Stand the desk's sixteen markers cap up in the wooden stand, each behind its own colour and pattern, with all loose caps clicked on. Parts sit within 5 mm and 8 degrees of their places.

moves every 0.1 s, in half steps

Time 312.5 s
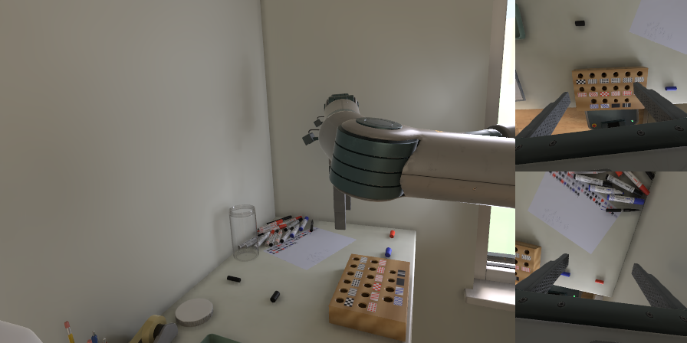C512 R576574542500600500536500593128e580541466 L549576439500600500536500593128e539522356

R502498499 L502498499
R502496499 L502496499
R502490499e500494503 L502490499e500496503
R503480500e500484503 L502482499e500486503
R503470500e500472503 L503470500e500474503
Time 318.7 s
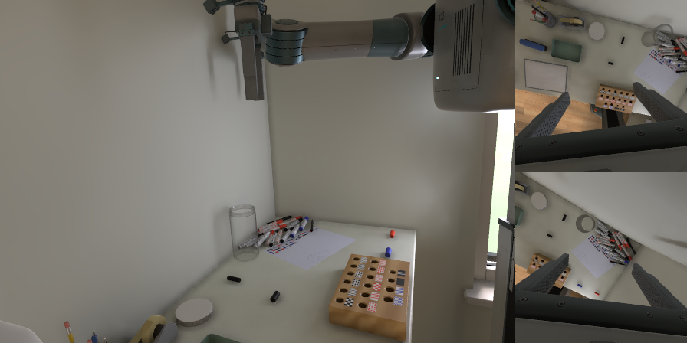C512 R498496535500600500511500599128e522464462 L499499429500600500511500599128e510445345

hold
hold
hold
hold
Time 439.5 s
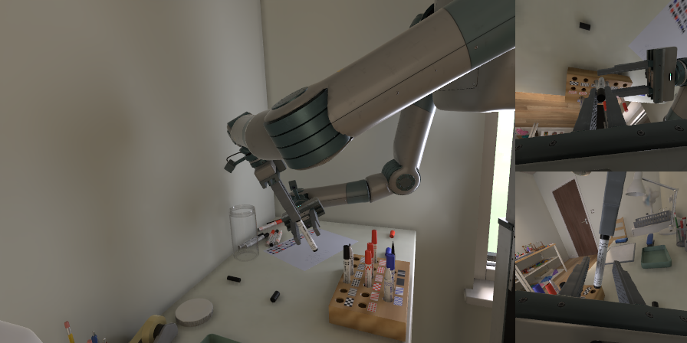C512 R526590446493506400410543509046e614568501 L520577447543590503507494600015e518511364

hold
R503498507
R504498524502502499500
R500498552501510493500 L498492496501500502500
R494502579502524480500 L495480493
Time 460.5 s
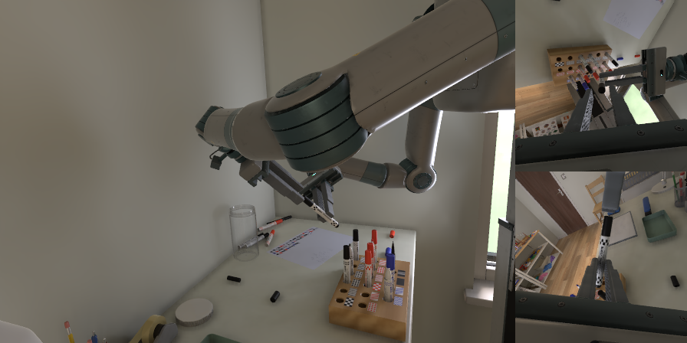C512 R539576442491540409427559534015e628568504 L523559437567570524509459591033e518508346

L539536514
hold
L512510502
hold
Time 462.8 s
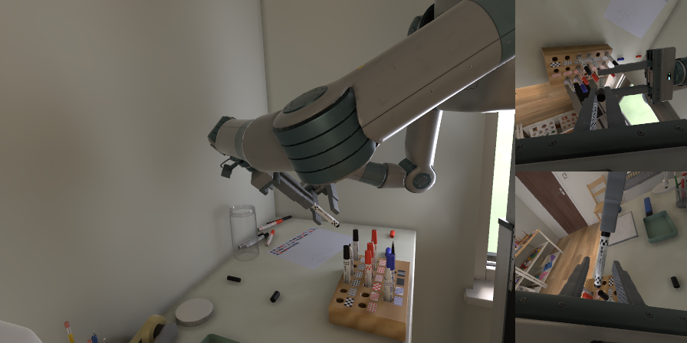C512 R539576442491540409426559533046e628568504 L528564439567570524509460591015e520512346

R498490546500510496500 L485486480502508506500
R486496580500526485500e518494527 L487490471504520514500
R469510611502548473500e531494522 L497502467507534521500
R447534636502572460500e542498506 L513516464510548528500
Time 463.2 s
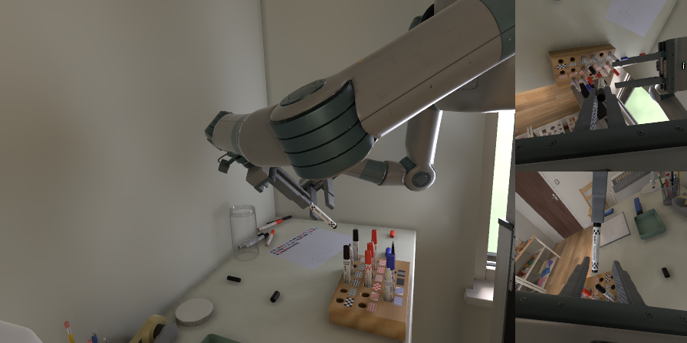C512 R537575452484541410434563541046e630567508 L526563435565573521518459589015e519509345

R433554648504590448500e542500491 L523528466512558534500
R425568656504602442500e533504475 L531536470512562538500
R425574660504608438500e517506464 L533540471513564540500
R429576661506610437500e498508455 L531540471515564539500
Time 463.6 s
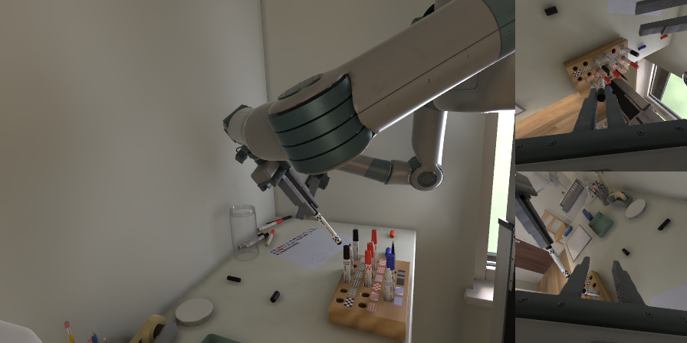C512 R526584475457552426481575564046e636568506 L530568431554584507552460575015e518508345

R435574658506612437500e475510447 L531540471515564539500
R440572656508612436500e451512445 L530538472514564538500
R446572653508612436500e426512444 L530538474514564538500
R451572651508612436500e399508447 L531538476514564538500
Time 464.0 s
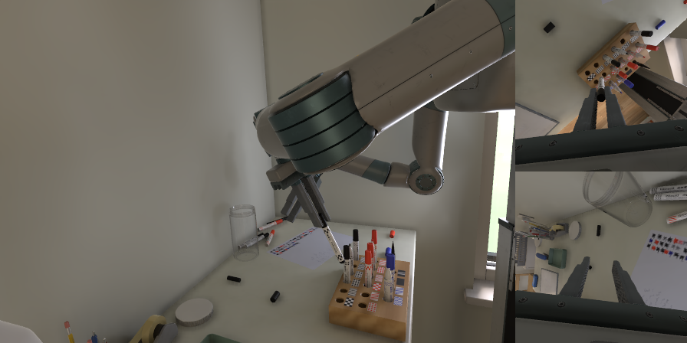C512 R517595497444569454536571561046e631569498 L534574427539592498579468553015e519508344

R452572648508610436500 L529536477515566539500
R455578641507608434500 L530536479515564539500
R457584629505602435500 L528538479514562538500
R458592616502598434500 L528544484512556534500
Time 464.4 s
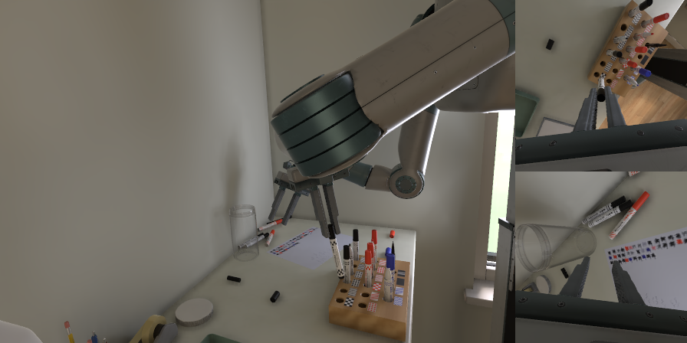C512 R509609522457590489587544521046e612569493 L538580423514599496598486516015e520509342

R460588600502586438500 L524550485510548528500
R466574578502570449500 L518550490506532519500
R474552552501550462500 L510544493505520511500
R486528528501530478500 L506528498
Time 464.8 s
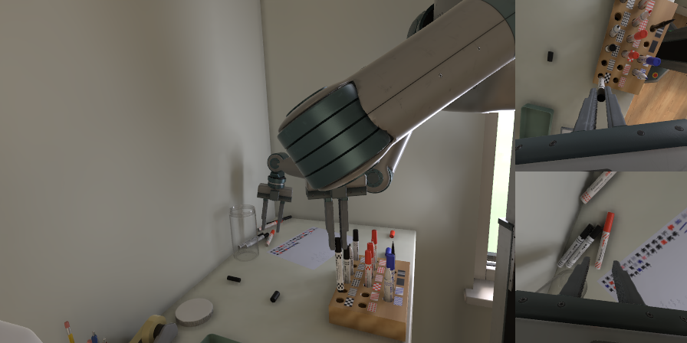C512 R504621535481598500597519485046e589563495 L541587421502600498600498495015e522512340

Le502502499
R501502502 L504504498
hold
hold
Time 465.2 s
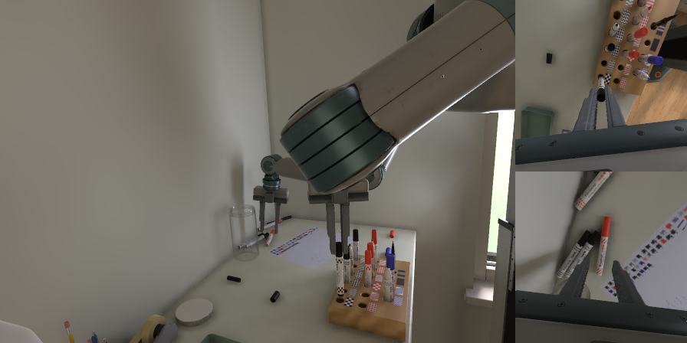C512 R502623537488599502596512476046e585561495 L541590421500600499600500492015e522513340

hold
R500506500502500499480 L501502502
R500514500 L501506502
R500524500 L502512504
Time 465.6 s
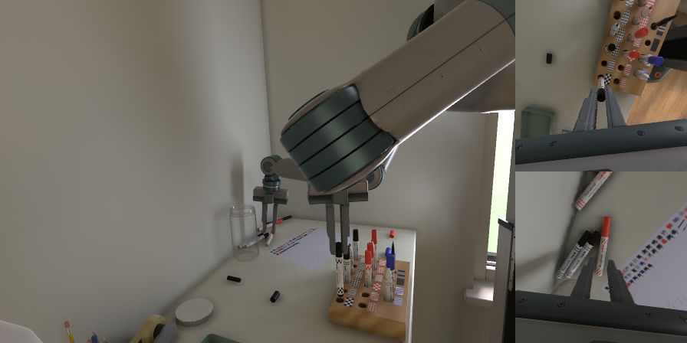C512 R502624537489599503596512476026e585561495 L541591422501600499600499493015e522513340

R501528502 L501516502
R501530502 L501522502
R500528500 L502528499
R500526500 L502542499
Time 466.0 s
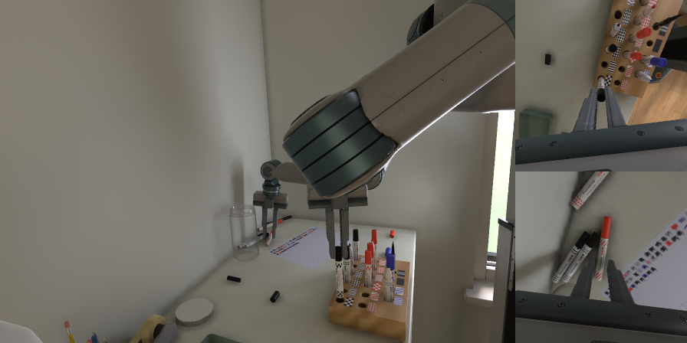C512 R502629537489599503596511476026e585561495 L541594422501600499600499493015e523515340

R497524499 L502554499501500502500
R498520501 L502556499
R500516500 L502548499
L502530499
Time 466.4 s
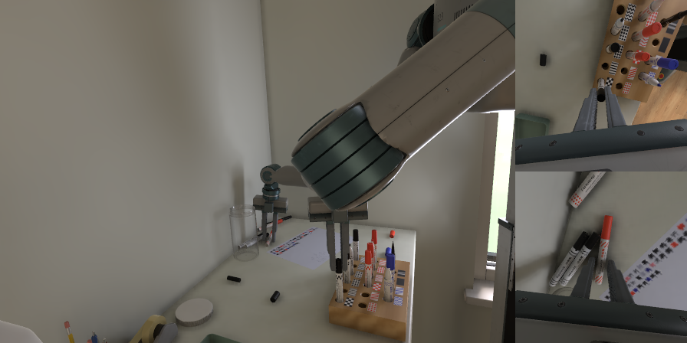C512 R501633538489599503596512476026e584561496 L541602422500600500600500493015e525519341

R502504499
hold
hold
hold
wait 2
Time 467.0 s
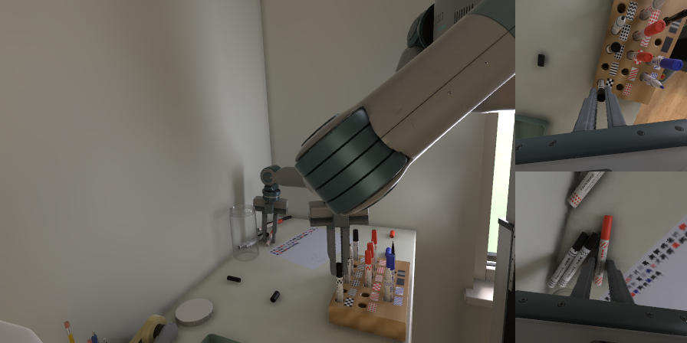C512 R501634538489599503596512476026e584561496 L541604422500600500600500493015e526520341

R502498499501500502484 L502502499500500500517
hold
hold
hold
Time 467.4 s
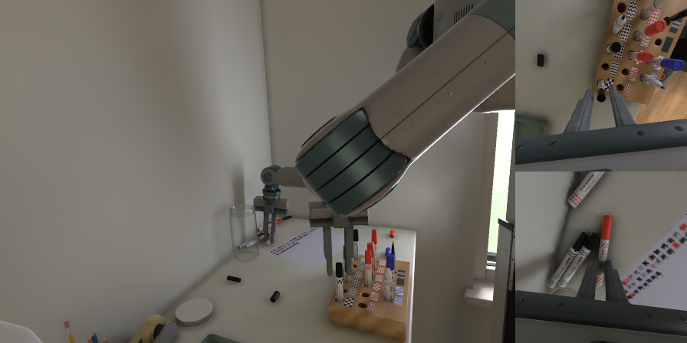C512 R501634538488599503596512476015e585561496 L541604422500600500600500493032e526520341

R502488499500500500495 L502488499
R504474498 L502470499
R508450488499494503500 L498448501499496498500
R516426471498482510500 L496426502497488493500
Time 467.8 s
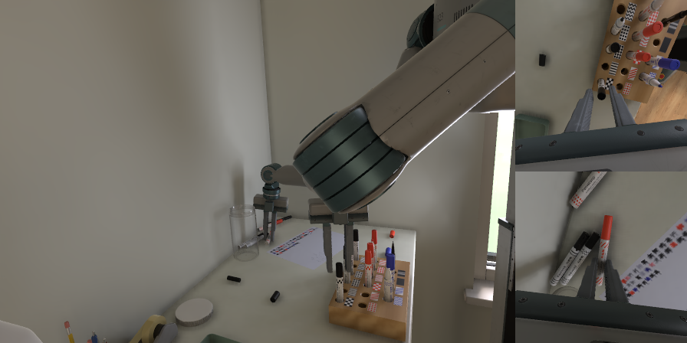C512 R502631537488599503596512477015e585561495 L541601422500600500600500493032e525519341

R527410441496460521500 L491418504495476483500e474456505
R541404407495434535500 L488418507493464473500
R553406373493414544500e639542480 L483426512491454463500
R559408353494400553500 L480432515491446458500
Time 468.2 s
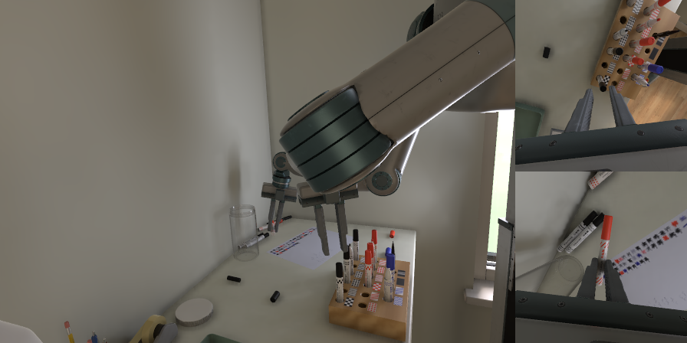C512 R505619529477597498597523497015e599566491 L540591423509600498599491506032e522513341

R565410342491392556500 L477434516490444456500
R569414334492388558500 L477434516490442456500
R573414330491386560500 L476434519488442455500
R577416328491386560500 L476434521489442455500
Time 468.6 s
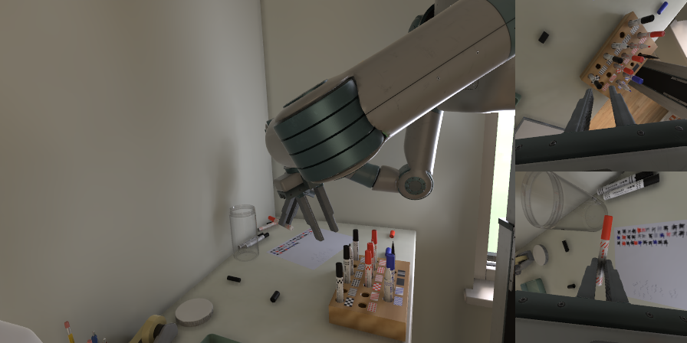C512 R516604502455585473568552551015e623570492 L535579426536593499586467539032e520510342

R583416328489384561500 L474434522489442455500
R587414326489382561500e576490550 L474434522490442456500
R591414325489382561500e550488551 L473434522488442457500
R593414326490380563500e523490549 L473434522488442457500
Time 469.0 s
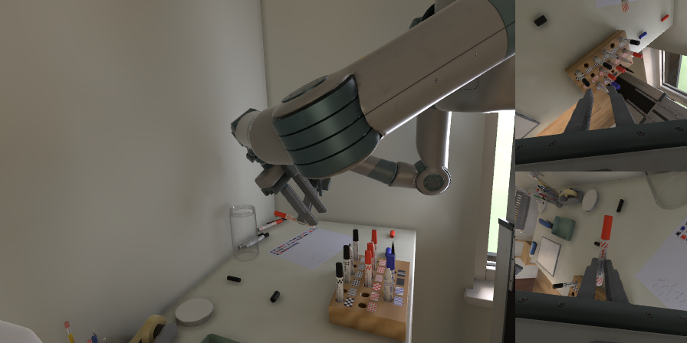C512 R528591476457569441509568573015e637569499 L531569429556582508560453565032e519509342

R596416331489382561500e498492546 L471434523488442457500
R595420340488386559500e474494541 L471434523490442456500
R583432367491404550500e463496531 L480444526492448460500
R563450402492428538500e463498520 L497466528492456466500
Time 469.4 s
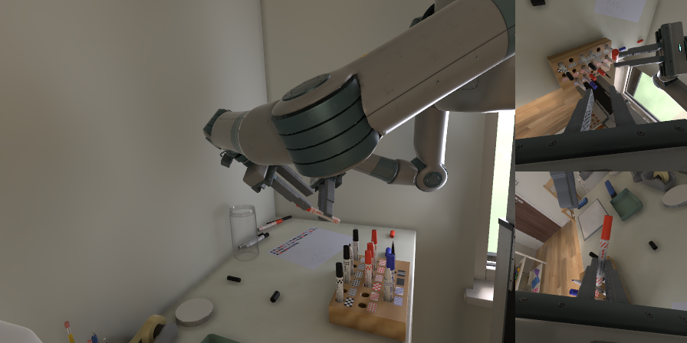C512 R542579451481556419447564556015e636568505 L526559433569569523525447581032e519509342

R542468441495454524500 L521494528494470476500
L543522530496482486500
R512492488 L555536527
L551538524
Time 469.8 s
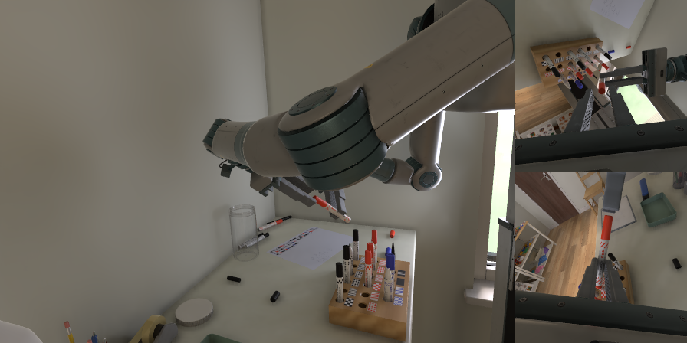C512 R547575444491553415431558544015e633568506 L529560437572562531509448585032e522513341

L539528516
hold
hold
L504502500
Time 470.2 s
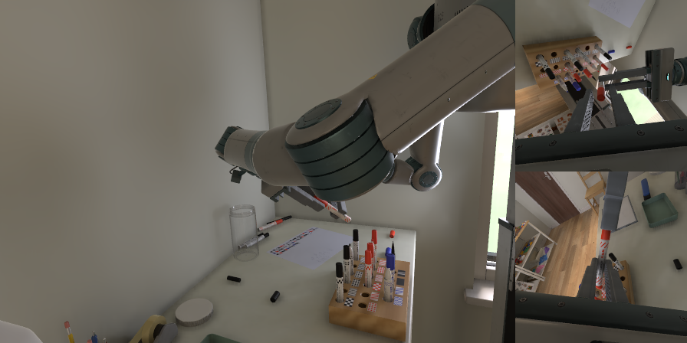C512 R547575443492552415431558543015e633568506 L535564439572562531508448585032e523516342

hold
hold
hold
L502498499500500500477
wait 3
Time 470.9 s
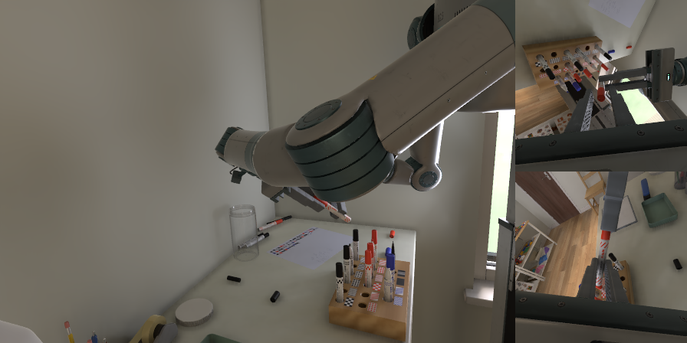C512 R547575443492552415431558543015e633568506 L535564439572562531508448585030e523516342

hold
hold
hold
L504498498500500500495
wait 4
R500500500500500500531
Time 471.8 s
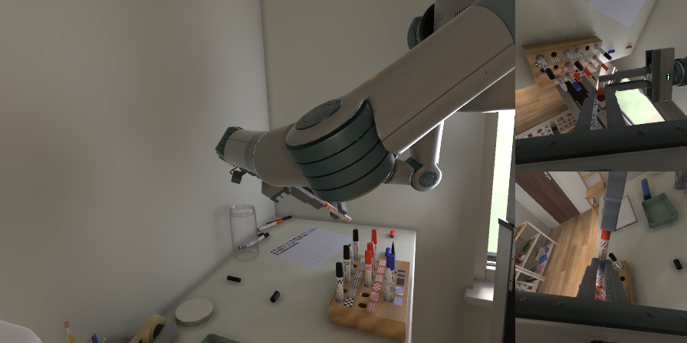C512 R547575443492552415431558543019e633568506 L535564439572562531508448585015e523516342

hold
hold
hold
R503494507 L496496495501502502500
R502484521500502500500 L488490488
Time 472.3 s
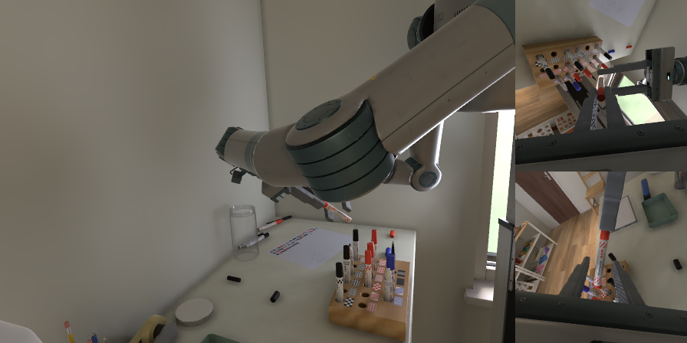C512 R547575444492552415431558543046e633568506 L535564439572562531508448585015e523516342

R497478549497512493500 L486486478505514507500
R483476579495528483500e513494525 L494484470509530516500
R467484607488552466500e524496516 L509488466515550524500
R447496627482576453500e532498497 L528494469519566533500e480470519
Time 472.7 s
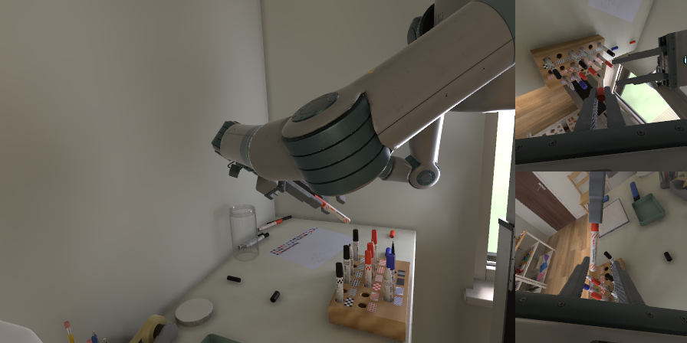C512 R545572453485551415441564549046e635567510 L534562435571565525522445581015e522513342

R432508637476592443500e532502482 L542500471523576538500
R424514643473602437500e523504473 L550504474524582542500
R422520648474608435500e509506466 L550504474526584541500
R423526650474610435500e496508460 L548506475526586541500
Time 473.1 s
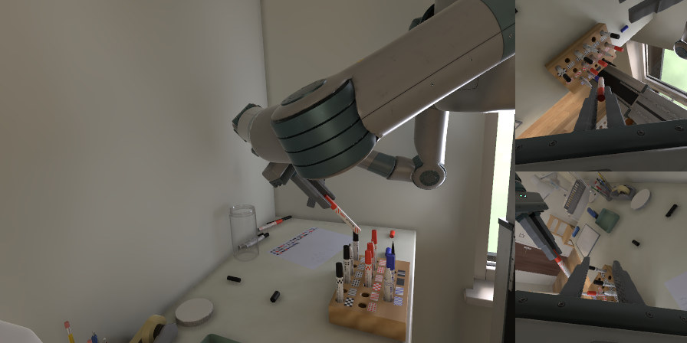C512 R534574475460549423493582556046e639567507 L540563431562578506563446556015e519509345

R423528652478612438500e483510455 L547504478526586541500
R426534653479612441500e468512451 L546504480527586543500
R429538654483614444500e451514445 L544504481525584544500
R433540654486614447500e432514442 L543502484527584543500
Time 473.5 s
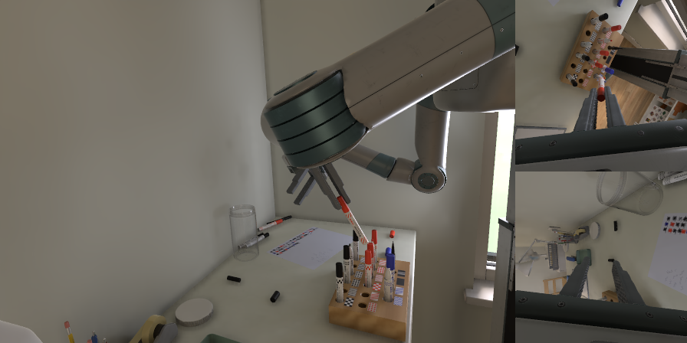C512 R522579499439559447548581534046e636568500 L547564428542590493590459512015e517507348

R439544652489614448500 L544502486524584542500
R443548648490610450500 L545502488526586541500
R450564639491602454500 L543506488524582540500
R458582622492590460500 L541512489523578538500
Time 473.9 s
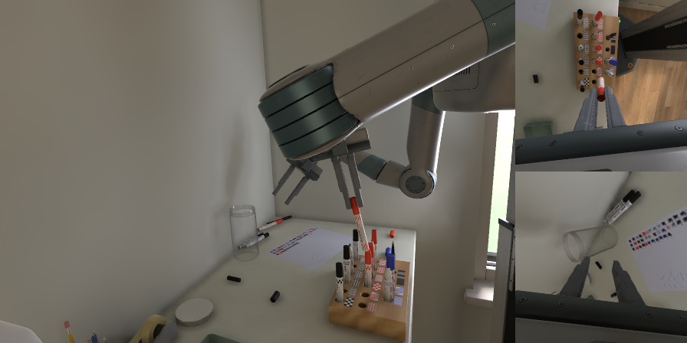C512 R513587522435574480576564491046e622570493 L554565426517598493592482466015e516505351

R465604606493576464500 L535534491520564531500
R470618593494566470500 L526564495513544521500
R472626583495560472500 L516594497509526511500
R475630578495556474500 L508614499
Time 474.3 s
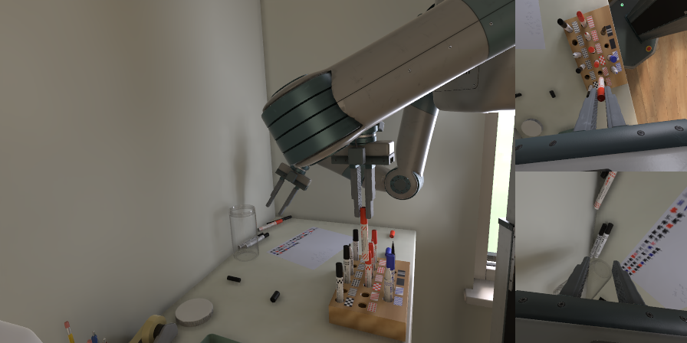C512 R507604538445584499576549459046e610569489 L558573426501600499580498440015e518509352

R477618568497548477500 L506614498
R482596555498540481500 L504598498501502502500
R490564537499528487500 L503568497
R495536519501516491500 L504538498501500502500
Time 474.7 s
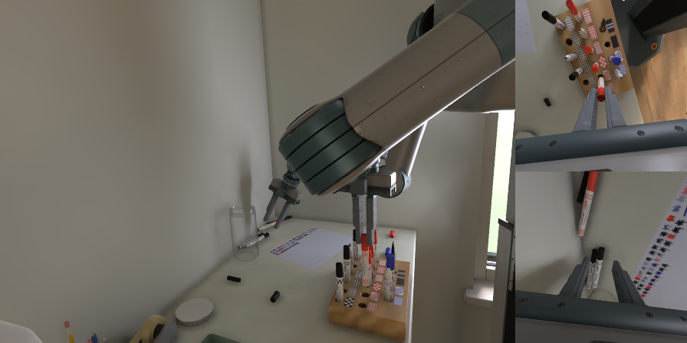C512 R504619547455589508570541442046e600567488 L558588426501600499578499438015e522517350

hold
hold
hold
hold
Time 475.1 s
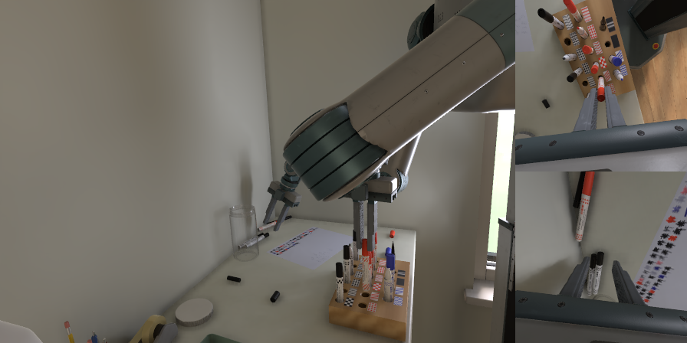C512 R504623549458590510569539438046e598566488 L558591425500600500578500438015e523518349

hold
R483494492488496498460 L500502500
R466492486474494496460 L500504500
R449498483465492493460 L500508500
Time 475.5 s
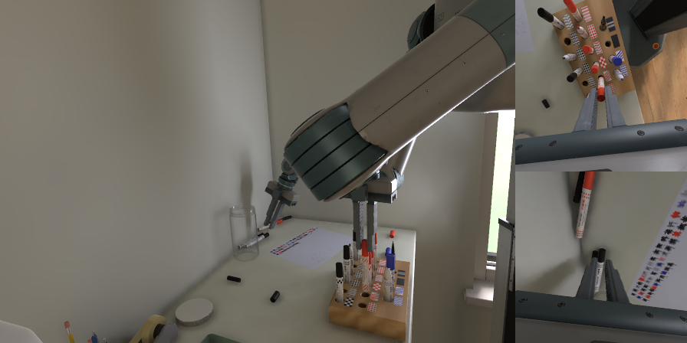C512 R501622548459591503570534437002e596565490 L558592425500600500578500438015e523518349

R444508480465490493484 L501510502
R451522482473492494500 L501512502
R466530486484496498500 L500512500
R481530491 L502510499
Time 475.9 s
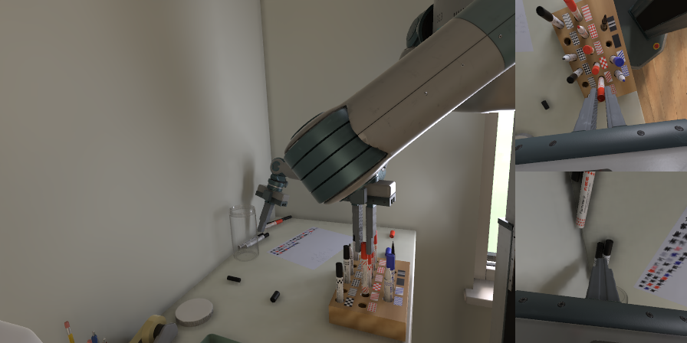C512 R493626545462592489573522436000e585561498 L558594426500600500578500438015e524519349

R491526493 L503510497
R498518494 L503516497
R507514495 L501524497
R516508496 L502540499
